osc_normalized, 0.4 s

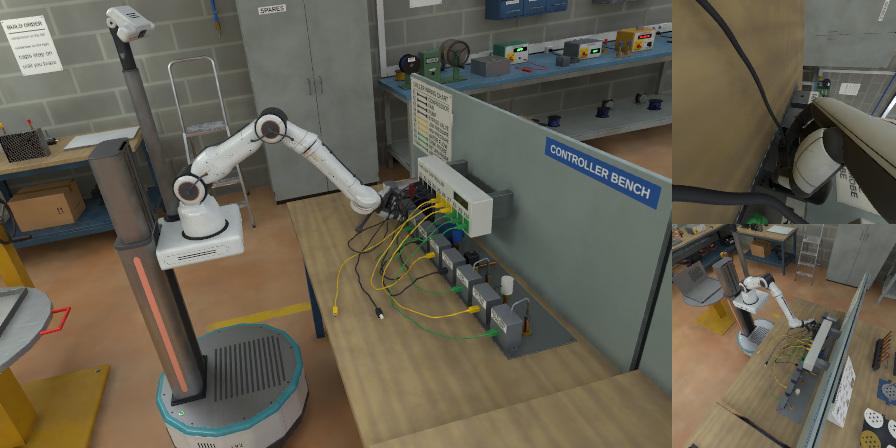R 824 10 29, 79 0 -61, -1 100 0, 2, tips 24 50 153, 26 82 155, 9 64 89, -14 61 79, -31 59 72. Base. Camera 284 -1569 912, 14 87 -47, 97 -22 -11

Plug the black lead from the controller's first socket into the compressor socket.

[-0.005, 0.017, 0.001, 0.000, 0.000, 0.000, 1.00, 0.000, 0.000, 0.000, -0.001, 0.006, 0.007, 0.000, 0.000, 0.000, 0.000, 0.000, 0.000, 0.000, 0.000, 0.000, 0.000, 0.000, 0.000]
